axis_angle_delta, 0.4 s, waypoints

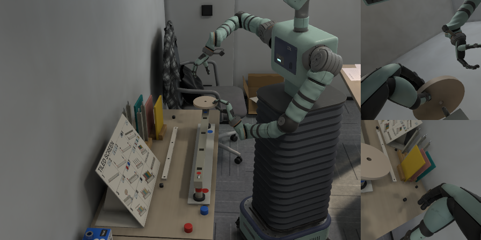R 362 -360 227, 0 0 -100, 100 8 0, 63, tips 11 -10 103, 15 68 106, 3 63 105. L 373 -145 153, 70 -71 12, 10 -7 -99, 6, tips 14 -31 104, 18 -49 105, 4 -49 105. Base. Camera 1145 1598 1146, -28 -83 -49, -94 34 -4

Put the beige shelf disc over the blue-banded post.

right position: 0.0 0.0 0.0; gripper: 6.3; thumb: 0.0 -0.1 0.0; index: 0.0 -0.1 0.0
left position: 0.0 0.2 -0.4; rotation: 0.33 0.85 0.42 0.2; gripper: 0.0; thumb: 0.3 -2.8 -1.5; index: -0.2 2.1 -1.0; middle: 0.0 1.2 -0.6
base: 0.0 0.0 0.0
